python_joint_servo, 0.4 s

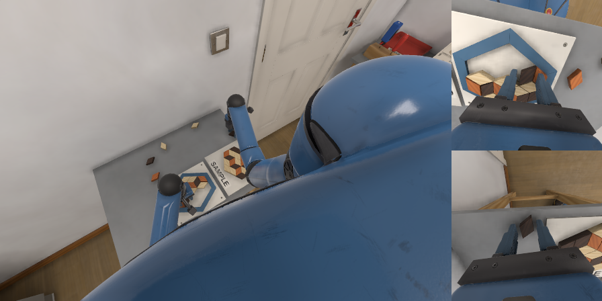R joints 21 13 88 0 -101 -116, 488 -368 23, 0 0 -100, -100 -9 0, 40. L joints -40 -7 114 0 -108 37, 315 17 39, 0 0 -100, 5 100 0, 40. Torso joints 702. Base. Camera 83 -36 809, 38 -26 -89, -57 -82 0
right.servo_j([0.359, 0.223, 1.545, 0.002, -1.765, -2.016])
right.gripper.move(0.040)
left.servo_j([-0.701, -0.119, 1.997, -0.001, -1.878, 0.650])
left.gripper.move(0.040)
torso.move(0.702)
base.move(0.000, 0.000, 0.000)

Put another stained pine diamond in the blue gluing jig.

left.servo_j([-0.692, -0.116, 2.039, 0.000, -1.923, 0.725])
